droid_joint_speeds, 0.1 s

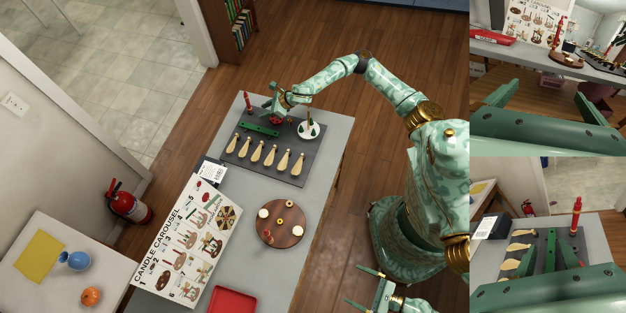R joints 124 60 -96 97 -143 79 34, 695 -383 165, 76 -18 -63, -23 -97 -1, 43. L joints -52 62 35 144 -49 -7 -69, 432 288 17, 87 -47 -17, -47 -88 3, 110. Torso joints 179. Base. Camera 598 398 1263, 18 -46 -87, -98 1 -20

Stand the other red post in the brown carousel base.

[-0.21, 0.09, -0.15, -0.44, 0.01, -0.48, 0.08, 0.60, 0.01, 0.01, 0.00, -0.01, 0.01, -0.01, 0.01, 0.00, -0.001, 0.000, 0.000, 0.00]
